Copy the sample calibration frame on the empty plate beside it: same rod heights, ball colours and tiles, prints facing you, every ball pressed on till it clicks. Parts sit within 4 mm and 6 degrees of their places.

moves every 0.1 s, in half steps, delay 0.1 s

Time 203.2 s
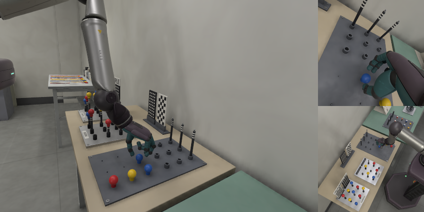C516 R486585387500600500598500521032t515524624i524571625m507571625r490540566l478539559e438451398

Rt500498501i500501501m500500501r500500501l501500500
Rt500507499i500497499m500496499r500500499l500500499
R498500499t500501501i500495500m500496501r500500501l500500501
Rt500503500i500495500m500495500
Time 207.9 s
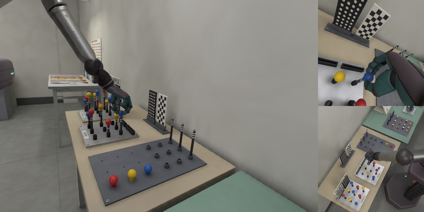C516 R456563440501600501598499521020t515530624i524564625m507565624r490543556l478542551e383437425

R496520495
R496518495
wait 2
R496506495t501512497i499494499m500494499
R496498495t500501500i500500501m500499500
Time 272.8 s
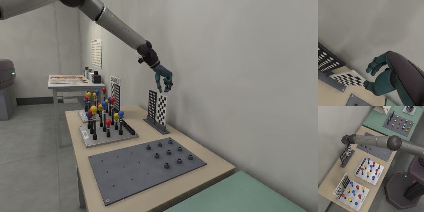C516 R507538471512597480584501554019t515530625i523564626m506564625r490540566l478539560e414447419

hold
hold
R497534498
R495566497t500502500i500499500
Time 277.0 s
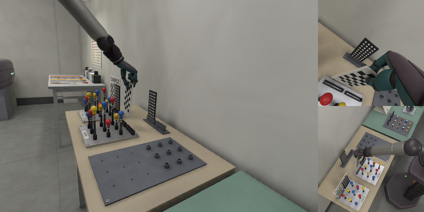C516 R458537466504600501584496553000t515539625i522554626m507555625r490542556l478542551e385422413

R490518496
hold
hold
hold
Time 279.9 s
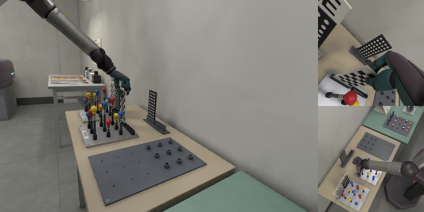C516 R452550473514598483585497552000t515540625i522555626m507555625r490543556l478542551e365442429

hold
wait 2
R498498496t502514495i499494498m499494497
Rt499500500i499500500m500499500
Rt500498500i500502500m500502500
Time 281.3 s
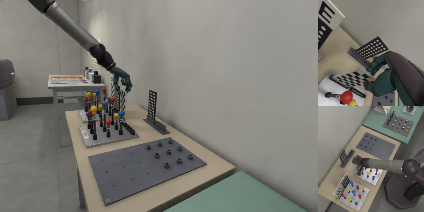C516 R452540473514598484585496553021t515529624i523565625m506565625r490541564l479539558e365436425

R564424529r500500502
R590446541497500501500
R602468548
R605486550496500502500
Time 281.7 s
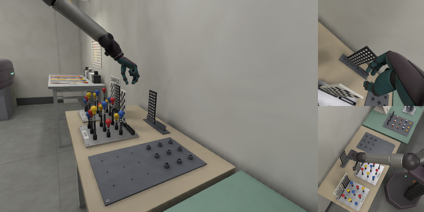C516 R465530480513598483585497553021t515529624i524564625m506565625r490540566l479539559e376434424

R607498551
R606510549497498501500
R603520547
R589530540498498499500
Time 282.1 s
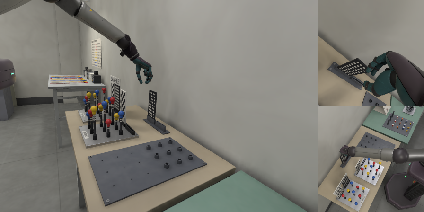C516 R483531489513597481585500553020t515529624i524564625m506565625r490540566l479539559e393445427

R568536531
R540536519500500500500
R518528509500500500500
R506516502
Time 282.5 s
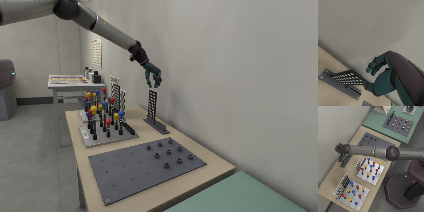C516 R493537493512597480585500553020t515529624i524564625m506565625r490540566l479539559e403457428

hold
hold
R498500496
hold
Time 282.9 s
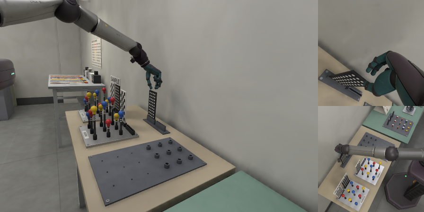C516 R493538493513597480585500553020t515529624i524564625m506565625r490540566l479539559e404458428

R498504496
R498534496
R496564495
R496574495t500507498i500497499m500498499
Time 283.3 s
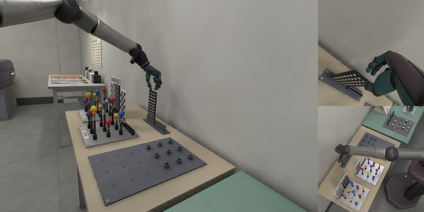C516 R493543493513597480585500553020t515529624i524564625m506565625r490540566l479539559e404461429

R498556496t500502500i500498500m500498500
R498528496t501508498i500496499m500497499r500500499
R498512496t501515495i499493498m500493497r500500497l500500497
Rt500498501i500501501m500501501r500500501l500500501
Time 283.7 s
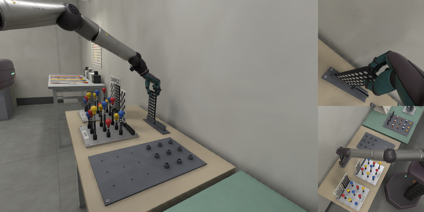C516 R493551493513597480585500553008t516537622i523560624m506561624r490540565l479539559e404465430

Rt500501500i500499500m500499500r500500499l500500499
Rt501507498i499496499m500497499r500501498l500501499
Rt502521492i498489496m500489496r500500497l501500497
Rr500500497l501501497
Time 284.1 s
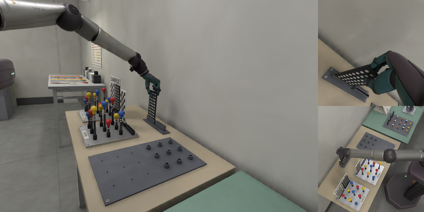C516 R492551493513597480585500553002t516541622i523558624m506558623r490541563l479540557e404465430

Ri499491497r500500497
R499496497i499490497m499492497l500501498
Rt502517493r500500497l500500498
Rm499491497r500501497l500500498
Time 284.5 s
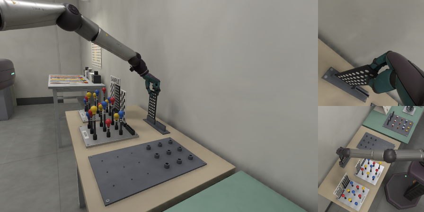C516 R492551493513597480585500553001t516541622i523557624m506557623r490541560l479540554e404465430

Rt502518492i499490496l500501498
hold
R498494496t502519492i498489496m499491496r499501498l500501498
R498476496
R498454496
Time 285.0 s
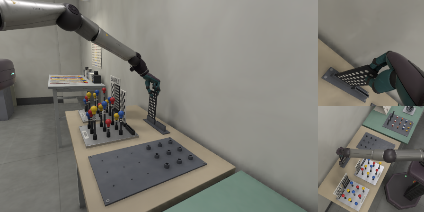C516 R492551493513597480585500553001t516541622i523556624m506557624r490542557l478542552e404465430

R497420493
R494398484
R481396455505500503500
R469414419510500504500
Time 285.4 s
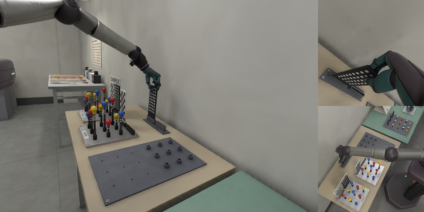C516 R492538492513597480585500553001t516541623i523556625m505556624r490542556l478542551e402453428

R456444387513500506500
R447468371515500507500
R443492366514500509500
R444506365514500509500
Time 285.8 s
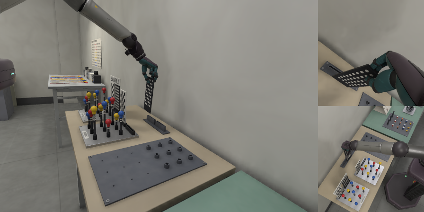C516 R485529475510599488585498553001t516541623i523557625m505556624r490542556l478542551e395430417

R445518366514500509500
R447526371515500507500
R456536387515500507500
R464540408513500506500
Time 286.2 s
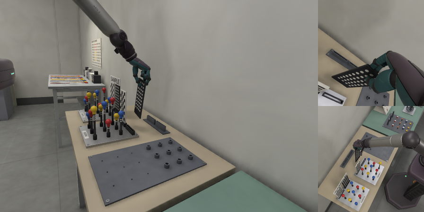C516 R475532453506600496585497553001t516541623i523557625m505556624r490542556l478542551e398417404

R477538443508500505500
R486532470
R493518489
hold
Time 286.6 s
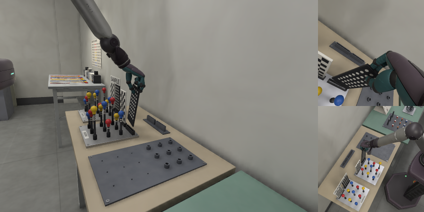C516 R471539444503600501585497553001t516541623i523557625m505556624r490542556l478542551e404416399

hold
hold
R499498497
hold
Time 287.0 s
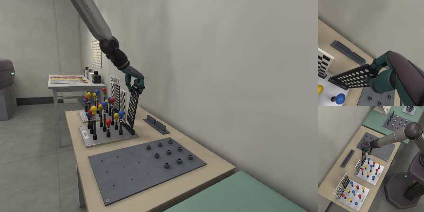C516 R471540443503600501585497553001t516541623i523557625m505556624r490542556l478542551e405416399

R500506500500496500500
R500510500502494501500
R501514498502494501500
R502514497
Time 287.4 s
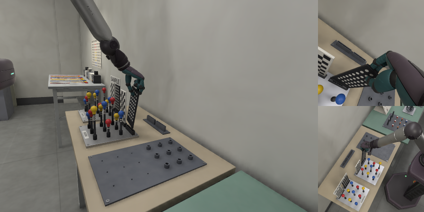C516 R471541444503600501584497555001t516541623i523557625m505556624r490542556l478542551e407417398

R500512496500496500500
R500512496
hold
hold
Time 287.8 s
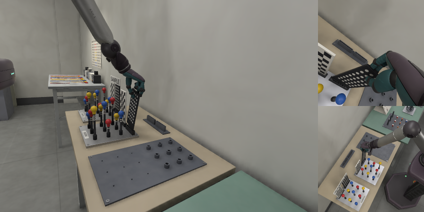C516 R472543443503600501582497556001t516541623i523557625m505556624r490542556l478542551e410418398

hold
Rt501519492r500501500
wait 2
R497500498494500494500
R494500501486500489500
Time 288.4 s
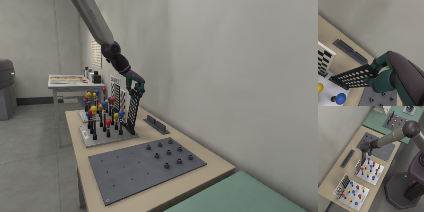C516 R472544443503600501582497556001t516541623i523557625m505556624r490543556l478542551e409419399

R484502511477500483500
R476502523474500481500
R471504531475500479500t501518492m500490495
R470504533478498479500
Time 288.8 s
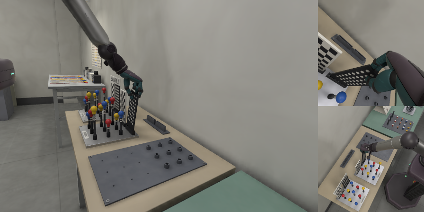C516 R469545446513598487582497557001t516541623i523557625m505557624r490543556l478542551e391425414

R476506527483498482500
R482508517
R491512506499500497500
R497516501505500503500
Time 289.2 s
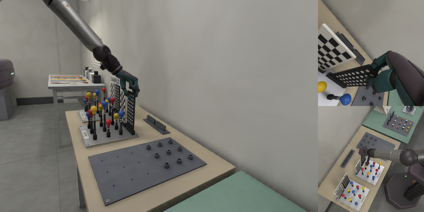C516 R466546450520596480581495558001t516541623i523557625m506556624r490543556l478542551e378433423

R500518496508500505500
R499516497508500505500
R498510496
hold
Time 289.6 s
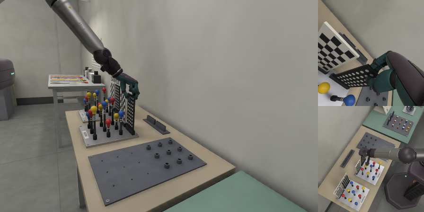C516 R466549450517597485581495558000t516541623i523557625m506556624r490543556l478542551e383432422

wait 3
Rt500509497i499494498m500495498
Rt500499500i500499500m500499500
Rt500498500i500502500m500502500
R499500494t500496500i500504500m500504500
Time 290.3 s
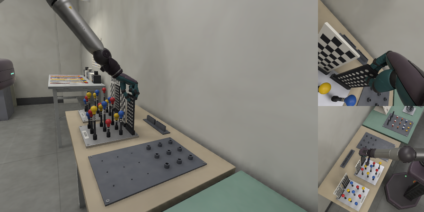C516 R466550450517597485581495558002t516539623i523557625m506557624r490543556l478542551e383432422

Rt500494500i500507500m500507500r500499502l500499501
R498494496t499492501i500506500m500507501r500500504l501497503
R498478499m500504501r500499504l501498505
R498458499i501501500r500497504
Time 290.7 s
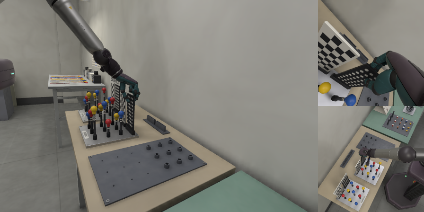C516 R466549450517597485582495558016t515532624i523564625m506564625r490542559l478540553e383431421

R499430497r500497504l500500502
R495410492502500501500t500499500r500499505l500500502
R480400480504502505500
R458404466508502510500r500500502l500500502
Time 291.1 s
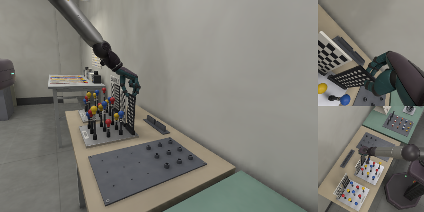C516 R465538450517597485582495558019t515530624i524564625m506564625r490540564l478539557e379422414

R437418450511504512500r500500501l500500502
R421434438513504513500r500500501
R409456430514504516500l501500502
R407474429514504516500
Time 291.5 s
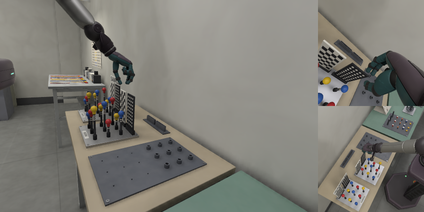C516 R454524442510599492583496556019t515530624i524564625m506564625r490540566l478539559e373408398

R419498437512504515500
R438516451510504514500
R464512470507502511500
R484496485
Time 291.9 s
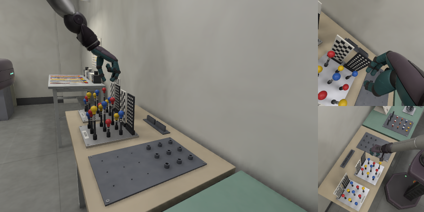C516 R441524432502600499584499554019t515530624i524564625m506564625r490540566l479539560e374402387

R496486495
hold
hold
R499498497
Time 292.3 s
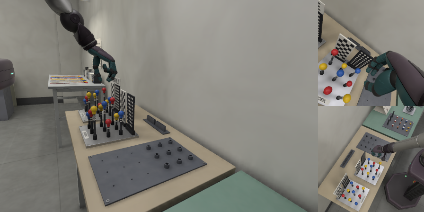C516 R440523432500600500584500553019t515530624i524564625m506564625r490540566l479539560e374401385

hold
hold
hold
hold
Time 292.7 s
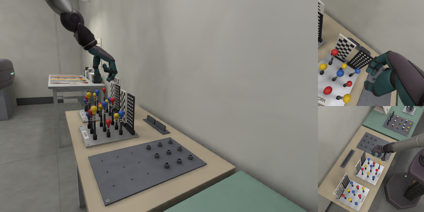C516 R440523432500600500584500554019t515530624i524564625m506564625r490540566l479539560e374401385

hold
hold
hold
hold
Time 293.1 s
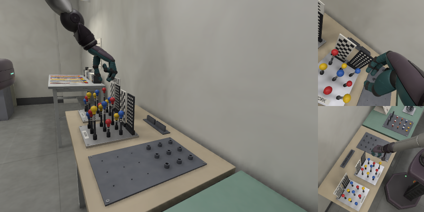C516 R440523432500600500584500554019t515530624i524564625m506564625r490540566l479539560e374401385

done
